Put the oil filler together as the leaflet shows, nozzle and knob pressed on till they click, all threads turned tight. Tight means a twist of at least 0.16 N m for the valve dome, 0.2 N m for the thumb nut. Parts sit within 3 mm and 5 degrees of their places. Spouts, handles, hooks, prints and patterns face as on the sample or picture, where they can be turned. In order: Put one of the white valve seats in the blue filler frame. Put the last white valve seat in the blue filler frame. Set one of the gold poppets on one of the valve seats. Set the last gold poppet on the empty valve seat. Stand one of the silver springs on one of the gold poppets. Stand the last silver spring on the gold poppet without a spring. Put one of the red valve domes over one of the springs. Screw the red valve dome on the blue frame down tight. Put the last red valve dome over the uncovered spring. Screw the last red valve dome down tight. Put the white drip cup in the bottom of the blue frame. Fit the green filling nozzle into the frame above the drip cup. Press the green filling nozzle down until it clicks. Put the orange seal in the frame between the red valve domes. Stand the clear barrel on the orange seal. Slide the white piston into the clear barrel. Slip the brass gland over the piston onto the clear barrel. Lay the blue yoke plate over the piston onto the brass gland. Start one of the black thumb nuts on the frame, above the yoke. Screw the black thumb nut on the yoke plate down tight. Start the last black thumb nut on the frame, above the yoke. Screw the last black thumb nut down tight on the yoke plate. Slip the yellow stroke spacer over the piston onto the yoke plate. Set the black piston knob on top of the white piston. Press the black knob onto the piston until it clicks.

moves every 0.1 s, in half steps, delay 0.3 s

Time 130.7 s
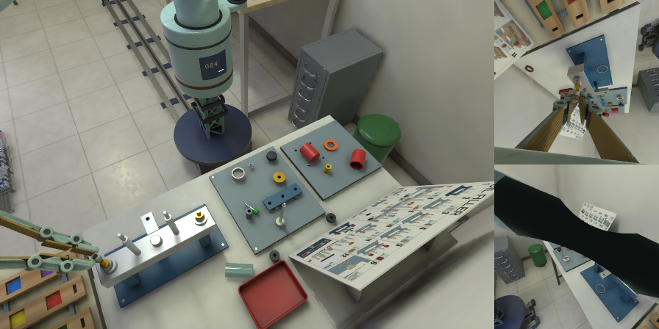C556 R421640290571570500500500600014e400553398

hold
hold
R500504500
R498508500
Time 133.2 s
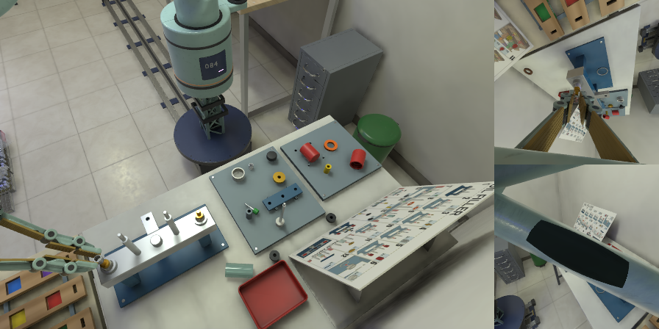C556 R421643290570571501500499600014e400553397

R500506498
R500512500
R500512500
R498510500
R500510500
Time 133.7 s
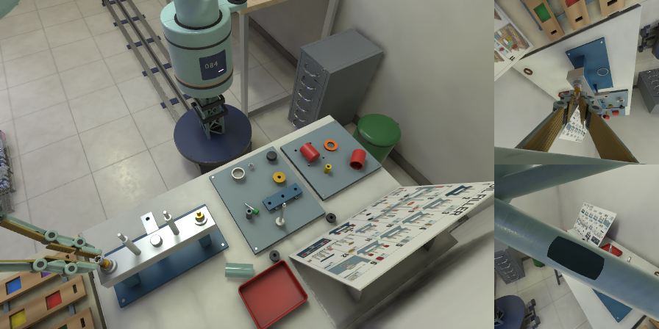C556 R421644290570571501500499600014e400554397

R500512500
R500512500
R500510500
R500508500
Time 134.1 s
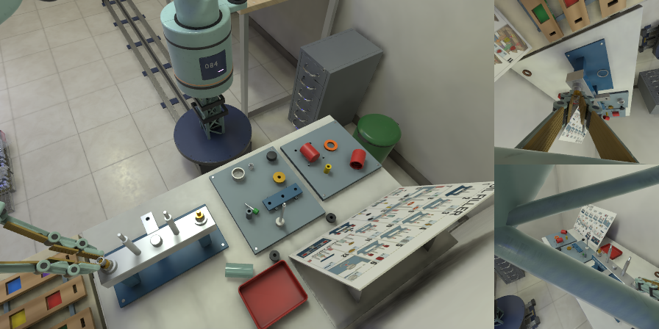C556 R421646290571571501500499600014e400555397

hold
hold
R500500500500500500500
hold
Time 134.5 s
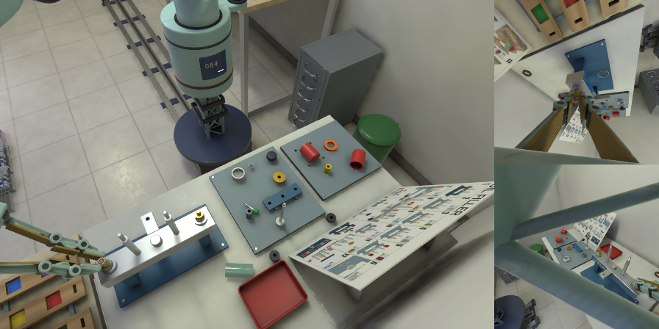C556 R421647290571570500500500600014e399556397

hold
hold
hold
hold
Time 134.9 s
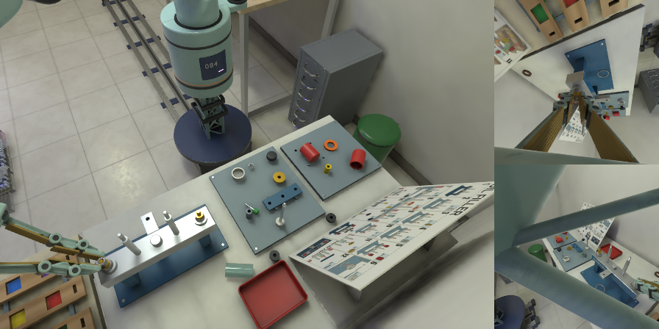C556 R421647290571570500500500600014e399556397

R500500500500500500511
hold
hold
hold
hold
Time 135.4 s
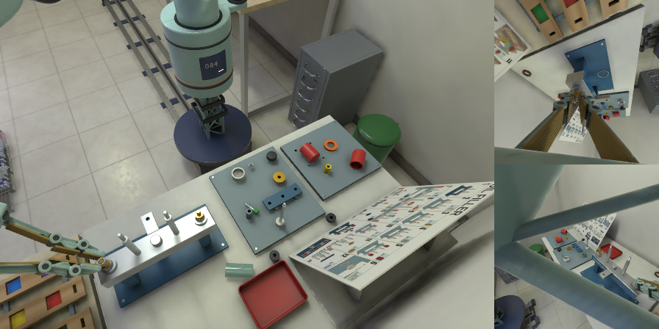C556 R421647290571570500500500600020e399556397

hold
R496500499
R492498499500500502500
R482488499
R478476501
R473468504500498502500
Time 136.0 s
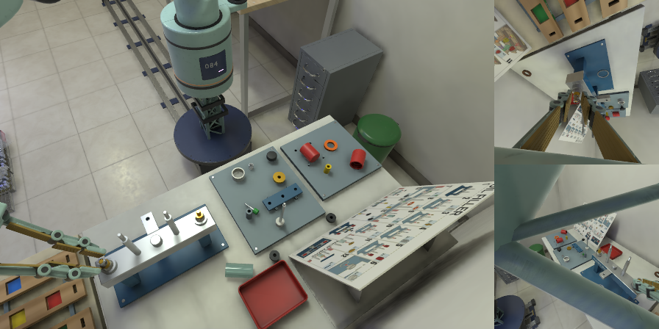C556 R420647290571570500500500600025e399556397

R481464509
R495466522499500504500
R513474536501500506500
R534482547501498508500
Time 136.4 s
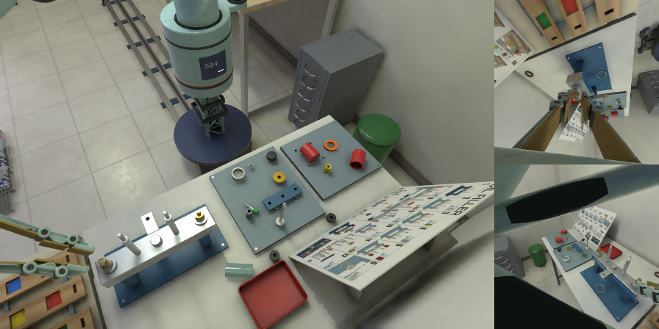C556 R415642291570572501499500600025e397554398

R547492555501496510500
R562500565500496514500
R569506570499496518500
R571510570501494520500
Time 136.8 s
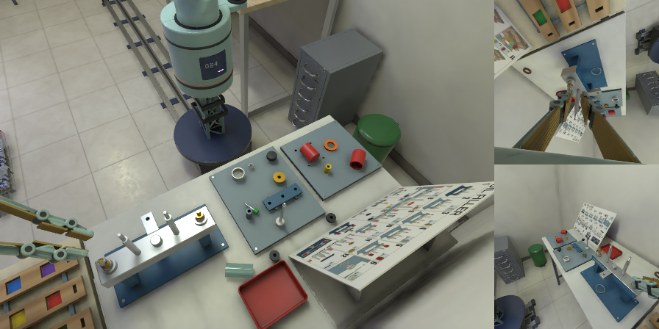C556 R419637299567574500499500600025e403536405

R571514568501494520500
R573518567501494522500
R574518567501494522500
R572520565501494524500
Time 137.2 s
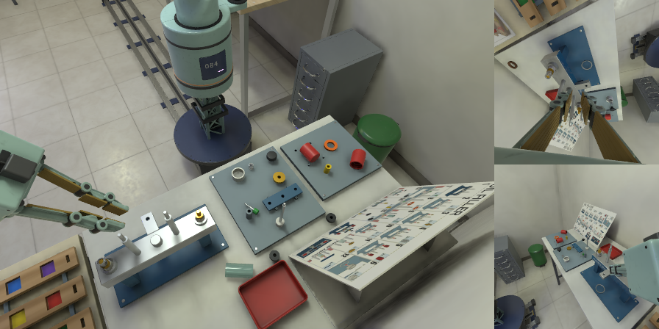C556 R433639312560580500497502600025e413519413

R572522565501494524500
R572522563501494522500
R572526563501494522500
R572528563501494524500
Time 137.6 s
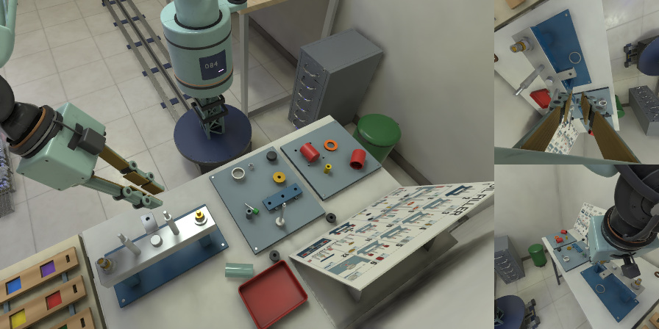C556 R449643327547588501494503600025e428503423

R572528563501494524500
R572530563501494522500
R570532562501494520500
R572534563501494518500
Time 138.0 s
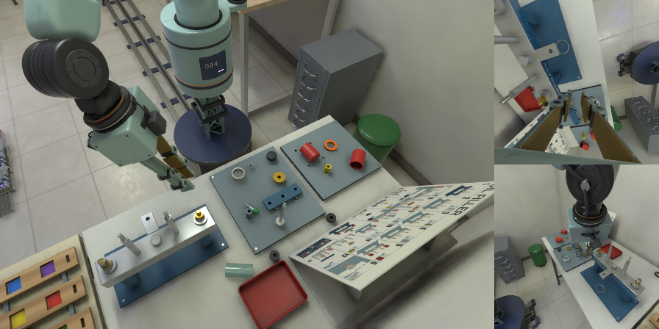C556 R467650343530595501490502599025e448492433

R572534561500496518500
R570538560499496518500
R569542558500496516500
R563542553500498512500
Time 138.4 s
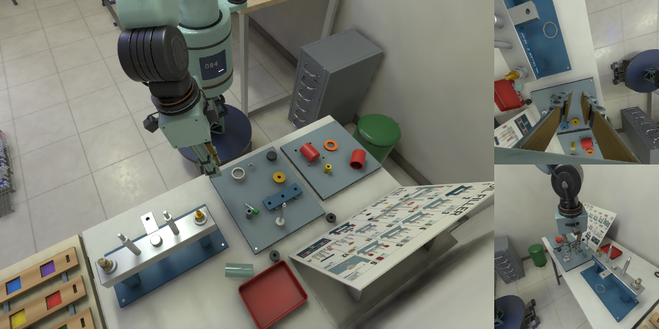C556 R481656355517599501486501599025e460489437

R556542548501498508500
R543542538501498506500
R534542529501498504500
R522538519502498502500
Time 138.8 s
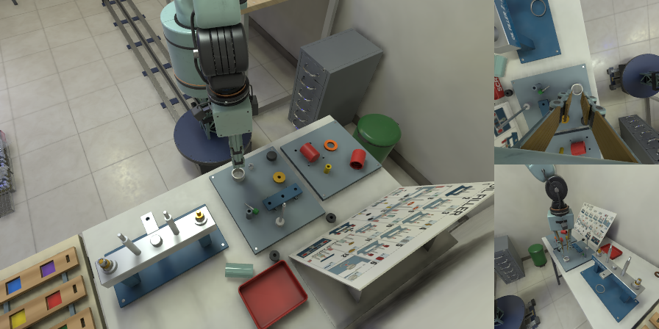C556 R497666369503600500483501599025e478489439

R509534507
R502526502
R500516500
R500506500500500500500
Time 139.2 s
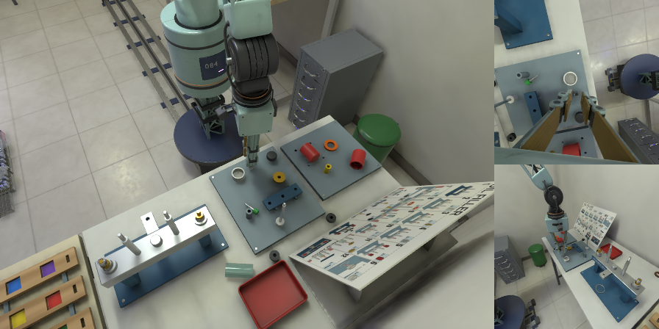C556 R504675375499600500482500598025e485493436

hold
hold
hold
hold
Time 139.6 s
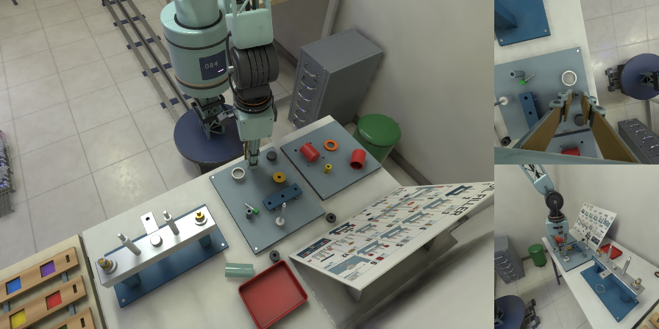C556 R504679375499600500482500598025e485494435

R500506500
R500514498
R500522498
R500526500
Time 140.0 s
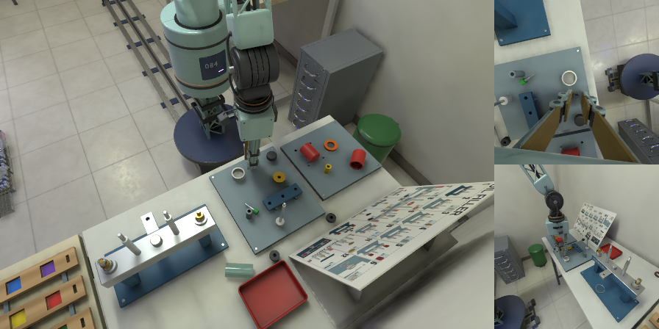C556 R504679375500600500482500598025e485494435

R500520500
R502512500
R500506500
hold
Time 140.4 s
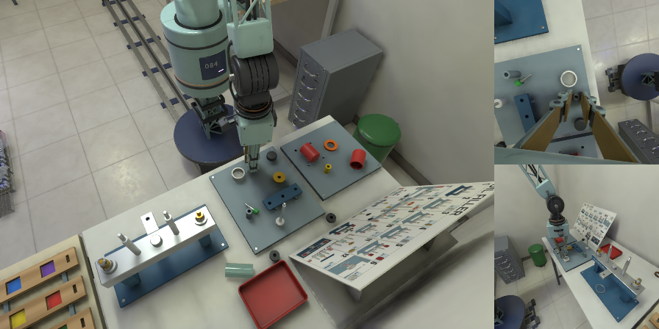C556 R504684375499600501482499598025e486497432

hold
hold
R500500500500500500484
hold
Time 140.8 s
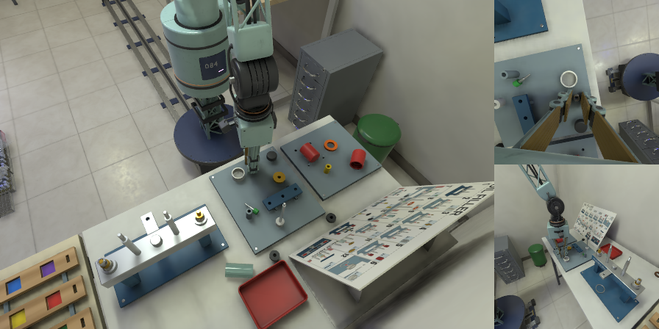C556 R504685375500600500482500598025e486498431

hold
hold
hold
hold
R500498500500500500494
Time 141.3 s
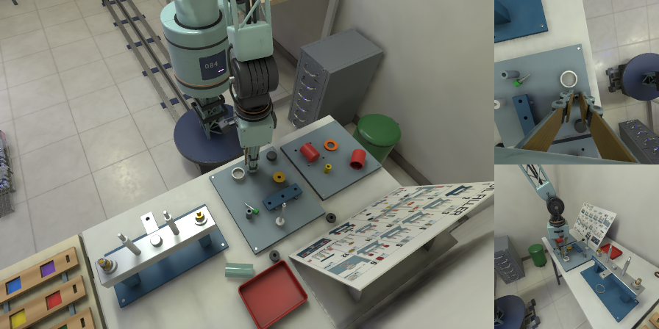C556 R504685375500600500482500598014e486498431

R500494500
R500486500
R500472498
R497456494
R489442480
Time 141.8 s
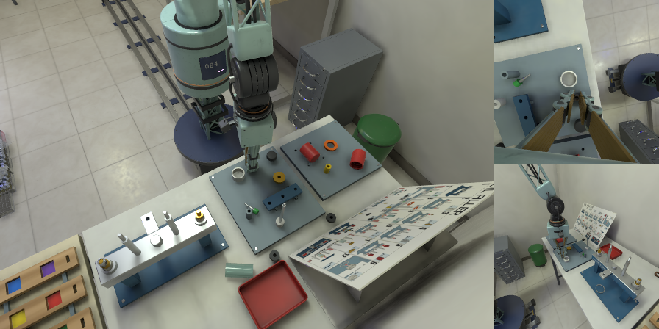C556 R504684375500600500482500598014e486498431

R481434465
R473428450
R466426439
R463428430
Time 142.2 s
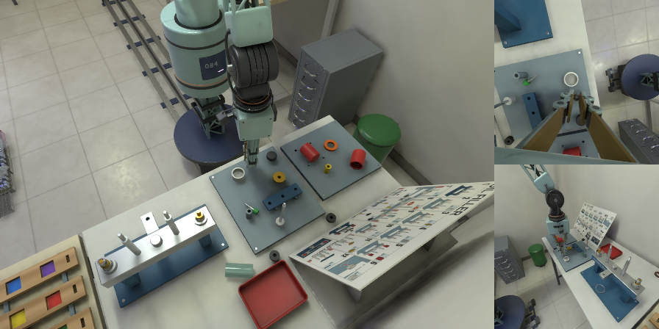C556 R502673372500600500482500598014e482491437

R462430428
R460434426
R458436423
R458440422
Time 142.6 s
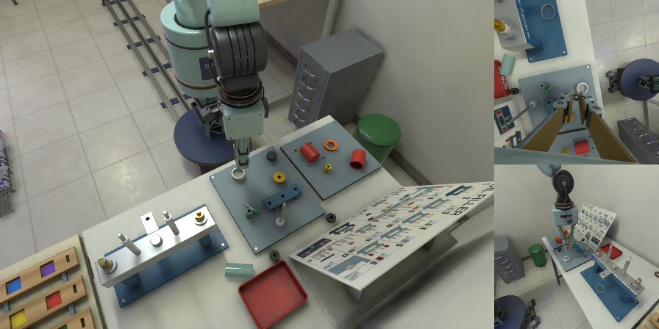C556 R495657358500600501482499598014e475489439

R457444419
R457450419
R458456423
R463466430
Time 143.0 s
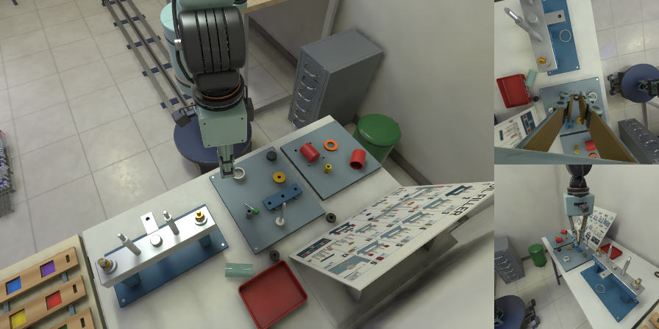C556 R486642341500600501482499598014e469491435

R466478437
R471494447
R479510459
R487524474
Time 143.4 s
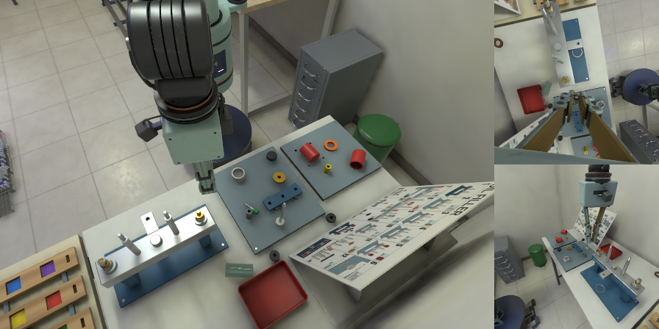C556 R477633325500600501482499598014e464496428

R493534489
R499526496
R500516500
hold
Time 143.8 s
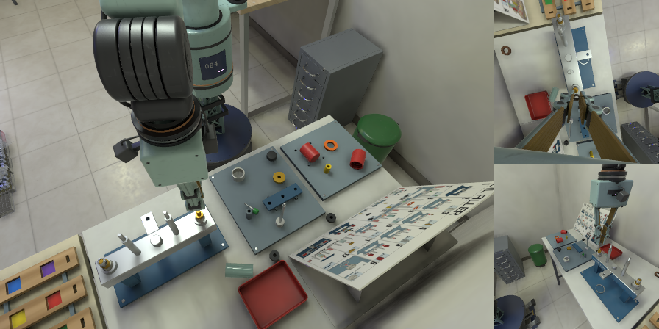C556 R473636318500600501482499598014e463501423

R500504500
hold
hold
hold
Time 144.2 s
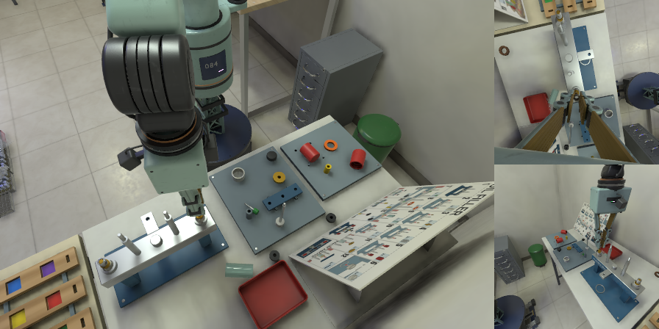C556 R473639318499600500482500598014e463502423

hold
R498504500
R498508500
R498510500
R500510500
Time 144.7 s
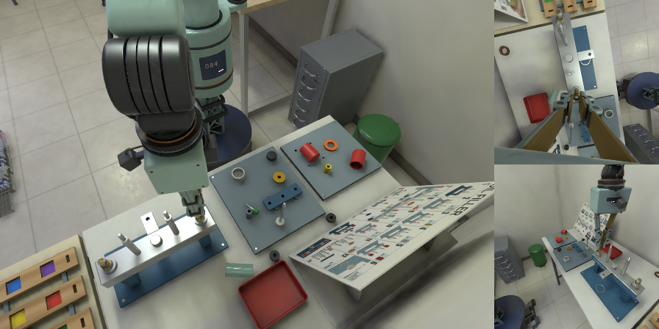C556 R473639318499600500482500598014e463502423

R500512500
R500512500
R500510500
R500510500
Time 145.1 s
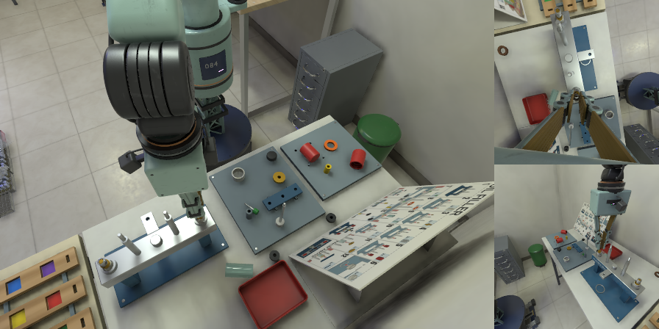C556 R473641318500600500482500598014e463503422

R500512500
R500512500
R500510500
R500506500
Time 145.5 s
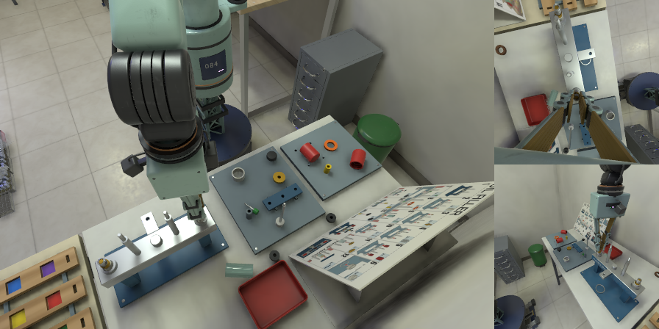C556 R473644318499600500482500598014e463504421

hold
hold
R500500500500500500510
hold
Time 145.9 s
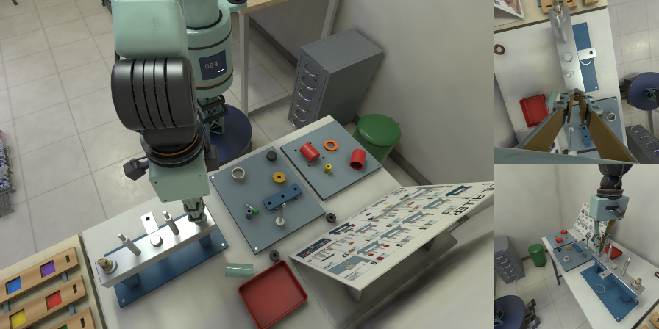C556 R473646318500600500482500598014e463504420

hold
hold
hold
hold
hold
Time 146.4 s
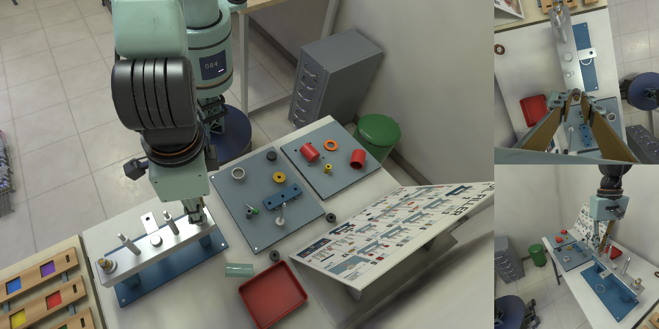C556 R473646318500600500482500598024e463504420

hold
R500496500500500500535
R500488500
R500472500
R502462500500498498500
R513462508502494498500
R526468516504490499500
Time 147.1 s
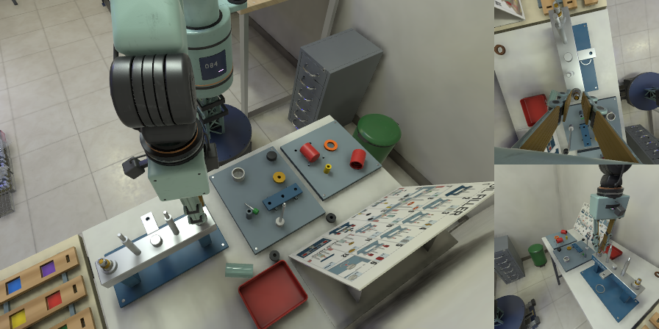C556 R473643318500600500482500598041e463503421

R543478524504484499500
R554488534506478497500
R563498537508474497500
R563504537510470497500
